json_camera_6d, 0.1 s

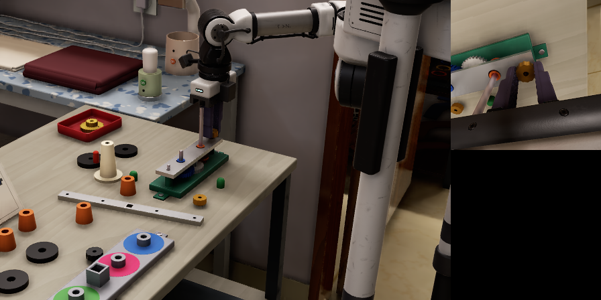R -29 -44 1603, -5 90 43, 51 -35 79, 23. Base. Camera 716, 4 -90 -43
{"arm": {"position": [-0.029, -0.044, 1.603], "rotation": [-0.860, -0.258, 0.439, 0.507, -0.352, 0.787], "gripper": 0.023}, "base": [0.000, 0.000, 0.000]}

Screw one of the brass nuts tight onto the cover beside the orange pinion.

{"arm": {"position": [-0.029, -0.042, 1.603], "rotation": [-0.514, -0.390, 0.764, 0.856, -0.185, 0.482], "gripper": 0.000}, "base": [0.000, 0.000, 0.000]}
